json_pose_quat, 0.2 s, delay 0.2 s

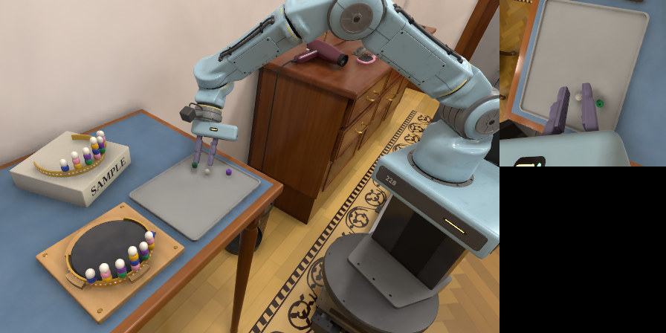R 636 -280 837, 42 46 -78, 73 -68 -1, 20. Camera 905 257 1289, -49 -62 -61, -83 55 10
{"arm": {"position": [0.636, -0.280, 0.837], "rotation": [0.135, -0.865, -0.378, -0.301], "gripper": 0.020}}

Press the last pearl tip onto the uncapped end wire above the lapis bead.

{"arm": {"position": [0.609, -0.304, 0.830], "rotation": [0.147, -0.852, -0.395, -0.309]}}
